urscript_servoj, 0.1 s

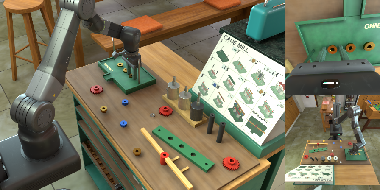R joints -27 53 71 0 56 27, 610 210 46, 0 0 -100, 0 100 0, 43. Torso joints 472. Base. Camera -90 -961 1019, 43 65 -63, 84 -54 1
servoj([-0.4746, 0.9216, 1.2373, 0.0021, 0.9821, 0.4729])
rq_move(155)
set_torso([0.472])
set_base([0.000, 0.000, 0.0000])

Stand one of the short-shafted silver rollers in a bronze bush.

servoj([-0.4733, 0.8843, 1.2288, 0.0020, 1.0275, 0.4717])
set_base([0.000, 0.000, 0.0002])
